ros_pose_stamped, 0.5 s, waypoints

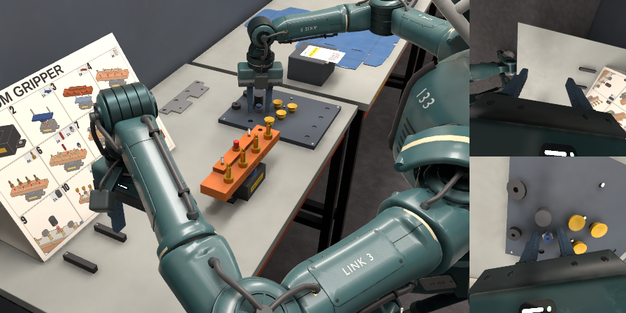R 542 -275 15, 0 0 -100, -87 -50 0, 35. L 435 362 171, 1 1 -100, 100 -2 1, 76. Base. Camera 75 758 699, 37 -71 -60, -89 -46 0
right_pose: {position: {x: 0.5425, y: -0.2753, z: 0.0154}, orientation: {x: 0.866, y: -0.500, z: 0.001, w: 0.002}}
right_gripper: {position: 0.0346}
left_pose: {position: {x: 0.4350, y: 0.3618, z: 0.1714}, orientation: {x: -0.714, y: -0.700, z: -0.009, w: 0.001}}
left_gripper: {position: 0.0759}
base: {forward: 0.0000, left: 0.0000, turn_left: 0.000}

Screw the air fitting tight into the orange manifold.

right_pose: {position: {x: 0.5426, y: -0.2751, z: 0.0160}, orientation: {x: 0.866, y: -0.500, z: 0.001, w: 0.001}}
right_gripper: {position: 0.0000}
left_pose: {position: {x: 0.4350, y: 0.3619, z: 0.1714}, orientation: {x: -0.714, y: -0.700, z: -0.009, w: -0.001}}
base: {forward: -0.0001, left: -0.0001, turn_left: 0.000}
